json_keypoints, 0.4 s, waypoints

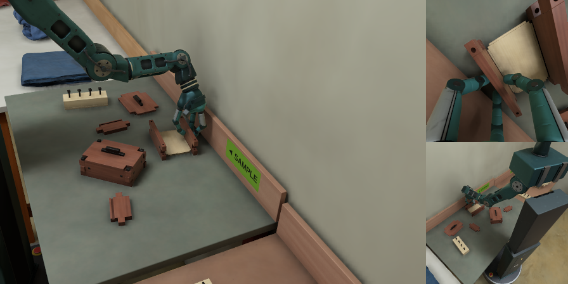R 535 178 46, -3 0 -100, -75 66 2, 29, tips 0 -23 152, 19 11 152, -19 11 152. Base. Camera 513 -1072 860, 7 82 -56, 100 -4 7
{"arm": {"points": [538.0, 178.1, 166.3, 553.0, 162.1, 45.8, 516.3, 194.3, 46.8], "thumb": [0.0, -23.3, 152.2], "index": [19.5, 11.2, 152.4], "middle": [-19.4, 11.2, 152.2]}, "base": [0.0, 0.0, 0.000]}

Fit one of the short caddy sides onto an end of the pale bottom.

{"arm": {"points": [537.7, 178.3, 168.8, 554.5, 160.8, 48.3, 514.4, 195.9, 49.4], "thumb": [0.0, -25.4, 152.2], "index": [21.9, 12.8, 152.7], "middle": [-22.6, 12.9, 152.7]}, "base": [0.1, 0.0, 0.000]}
